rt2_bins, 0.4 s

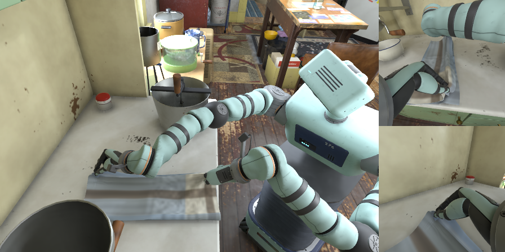R 839 -379 55, 66 -30 -69, -28 -95 15, 0, tips 13 34 106, 14 45 106, 5 38 54. L 591 -146 54, -26 -53 -81, -95 28 12, 0, tips 11 -33 106, 14 -43 106, 5 -38 54. Camera 928 145 625, -50 -57 -65, -76 65 1

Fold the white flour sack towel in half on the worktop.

0 131 132 133 127 123 132 255 128 128 128 128 128 128 128 128 128 131 132 133 126 127 128 253 128 128 128 128 128 128 128 128 128
